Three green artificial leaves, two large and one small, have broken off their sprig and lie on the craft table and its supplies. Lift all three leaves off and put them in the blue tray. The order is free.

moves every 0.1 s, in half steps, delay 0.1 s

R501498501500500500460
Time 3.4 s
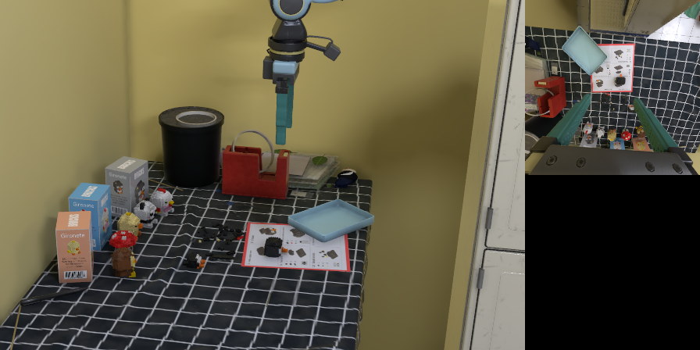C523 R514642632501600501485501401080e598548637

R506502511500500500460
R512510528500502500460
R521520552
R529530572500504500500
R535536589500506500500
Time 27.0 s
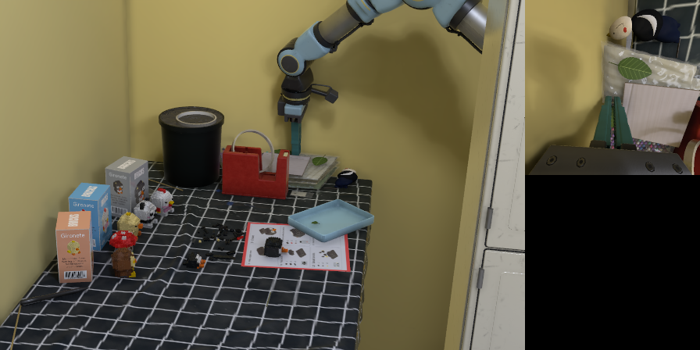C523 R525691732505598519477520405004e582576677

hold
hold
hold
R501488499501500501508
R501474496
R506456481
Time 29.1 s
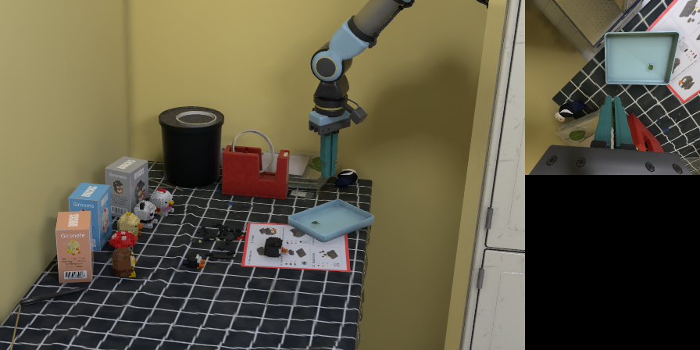C523 R540681677504600506416507445003e594552648

R505508423493536505500
R505510421495534506500
R504520419496532504500e501498484
R501532425496528504500e491506495
R502536450496518502500
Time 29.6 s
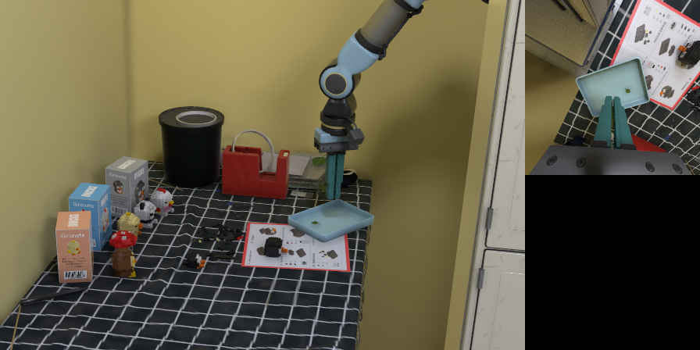C523 R541686656501600501403501474003e595551640

R502532474499508501500
R501518490499502501500
hold
hold
hold
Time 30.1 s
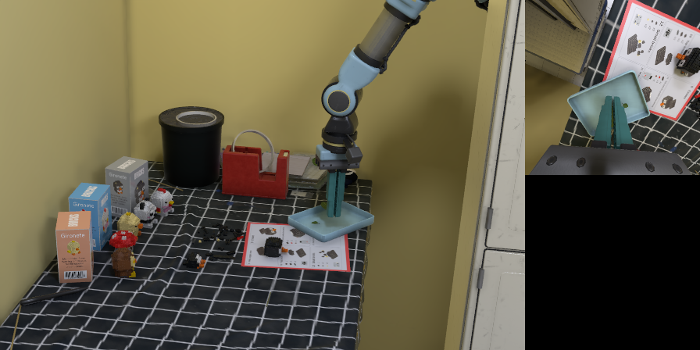C523 R542691651500600500402500480003e591553639

R500510500
R500522500
R501526501
R503522500
R501516499
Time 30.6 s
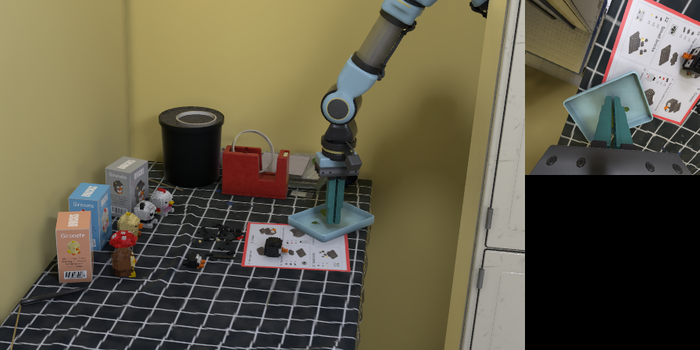C523 R542696651500600500402500480003e589555639

R500510500500500500511
hold
hold
hold
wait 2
R502478504
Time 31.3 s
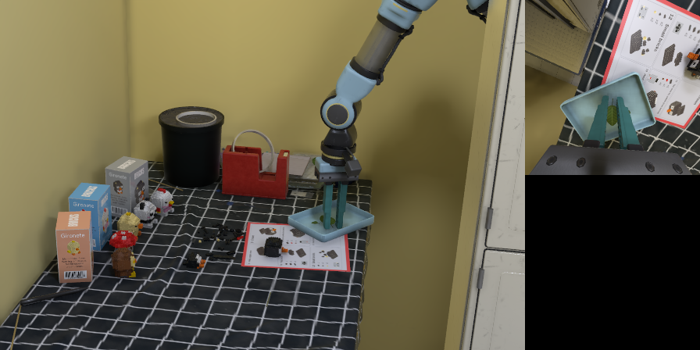C523 R542698650500600500402500480014e587557640

R500456511500502500500
R499442534503512500500
R498440558504522498536
R499450569504530498500
R499466575504534498500
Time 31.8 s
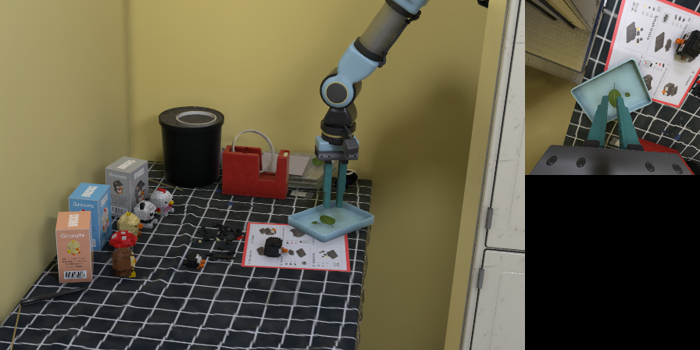C523 R541687658501600502401501489018e593552640

R499480575504536498500
R499488572506538497500
R500492568506538497500
R499492567506536500500
R499494567506536500500
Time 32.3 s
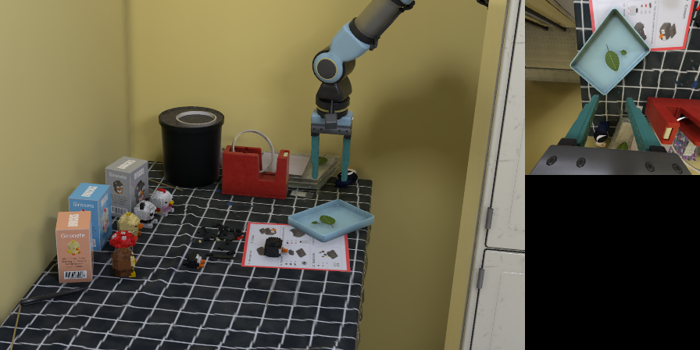C523 R541681677504600505403503523050e593553643

R500494565506536497500
R500492565506536497500
R499492567507536498500
R499492569507536498500
R499494575506536500500
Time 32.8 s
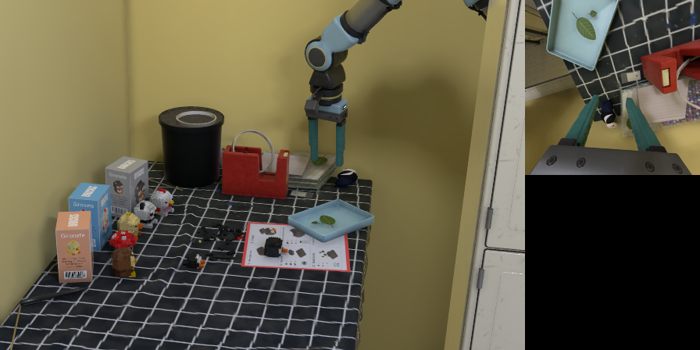C523 R540680695508599509416502554050e588557647

R499496584506536500500
R498500588504534498500
R499508575504522498500
R500512557
R500510530
